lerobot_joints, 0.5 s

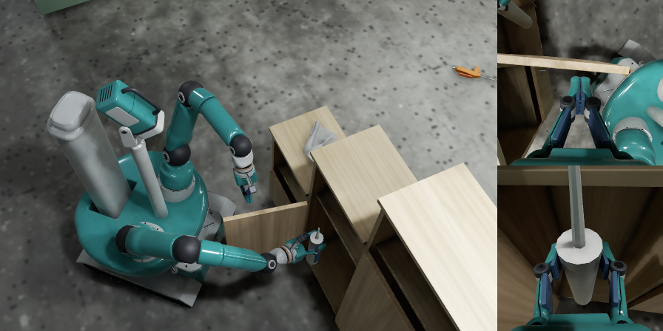R joints -10 47 85 91 29 51, 688 46 513, 56 75 -34, 80 -60 0, 47. L joints -31 8 96 -10 68 158, 422 55 649, 20 -28 -94, -80 -59 1, 0. Torso joints 9. Camera 780 -748 2393, -20 46 -87, 93 36 -2
{"right_j1.pos": -9.9, "right_j2.pos": 46.9, "right_j3.pos": 85.1, "right_j4.pos": 90.9, "right_j5.pos": 28.7, "right_j6.pos": 51.4, "right_grip.pos": 49, "left_j1.pos": -31.1, "left_j2.pos": 8.1, "left_j3.pos": 95.7, "left_j4.pos": -9.6, "left_j5.pos": 68.5, "left_j6.pos": 158.5, "left_grip.pos": 0, "t1.pos": 9.4}

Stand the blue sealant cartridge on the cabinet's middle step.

{"right_j1.pos": -12.6, "right_j2.pos": 36.8, "right_j3.pos": 79.6, "right_j4.pos": 64.7, "right_j5.pos": 29.7, "right_j6.pos": 83.1, "right_grip.pos": 43, "left_j1.pos": -31.1, "left_j2.pos": 8.0, "left_j3.pos": 95.8, "left_j4.pos": -9.7, "left_j5.pos": 68.4, "left_j6.pos": 158.5, "left_grip.pos": 0, "t1.pos": 9.5}
